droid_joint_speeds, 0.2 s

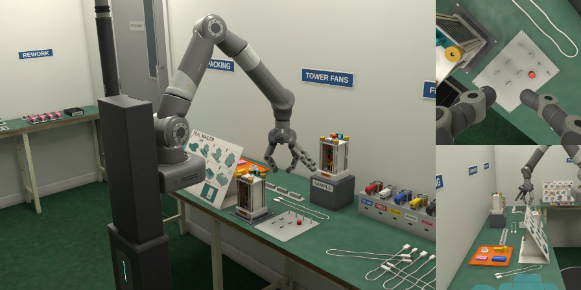R joints -10 29 -26 116 8 46 7, 524 -104 234, 0 0 -100, 66 -75 -1, 29, tips 0 -27 176, 30 125 157, 0 25 178, -30 123 158. Torso joints 865. Base. Camera -709 -1259 881, 59 75 -31, 78 -63 -4

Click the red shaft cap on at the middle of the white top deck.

[0.35, 0.25, -0.16, -0.25, 0.28, 0.09, 0.26, 0.81, 0.000, 0.000, 0.000, 0.000, 0.000, 0.000, 0.000, 0.000, 0.000, 0.000, 0.000, 0.000, 0.000, 0.000, 0.000, 0.00]
